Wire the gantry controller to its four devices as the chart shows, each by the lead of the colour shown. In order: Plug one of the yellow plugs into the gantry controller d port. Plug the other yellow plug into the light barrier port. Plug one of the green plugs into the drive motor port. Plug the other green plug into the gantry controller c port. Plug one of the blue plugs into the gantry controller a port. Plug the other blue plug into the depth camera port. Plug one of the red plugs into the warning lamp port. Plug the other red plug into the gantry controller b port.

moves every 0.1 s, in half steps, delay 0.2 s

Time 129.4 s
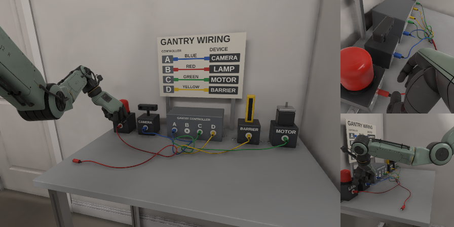C516 R427576486496593538593517467013t522534628i523579631m508553590r487548580e407528385

R484500449504466494500
R484502445504464496500
R484502445504464496500
R484504445504464496500
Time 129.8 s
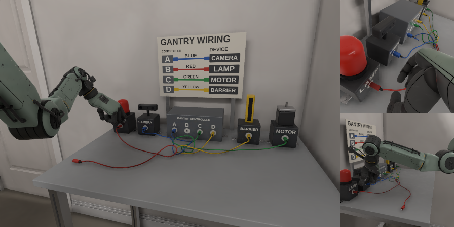C516 R424576477491592537598515487013t522534628i523579631m508553590r487548580e407539373

R484504447504464496500
R484504447504464496500
R484506447506464498500
R484508447506464498500
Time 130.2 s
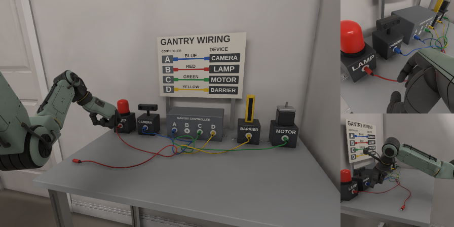C516 R420576466484592537598512515013t522534628i523579631m508553590r487548580e409550355

R484508447504464498500
R484508447504464498500
R484508449506464500500
R484510449506464500500
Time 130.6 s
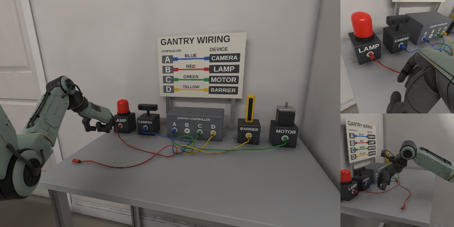C516 R416578454476591534591509542013t522534628i523579631m508553590r487548580e411556338

R486512447506464500500
R486514449506464500500
R484516451506464502500
R484520451506464502500
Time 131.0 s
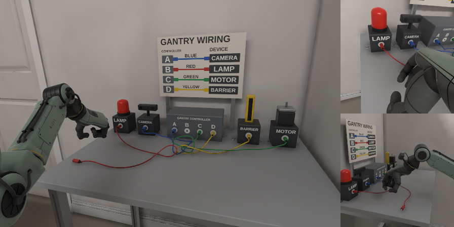C516 R412580442467590530576505565013t522534628i523579631m508553590r487548580e414559322

R486522451506464502500
R488524456506464502500
R487526461504466502500
R489528468504472502500
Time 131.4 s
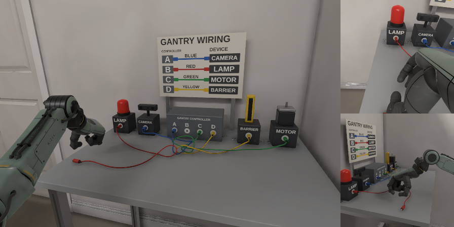C516 R408584431459588524555502584013t522534628i523579631m508553590r487548580e414559308

R493526474504476502500
R495518484502484502500
R498508494
hold
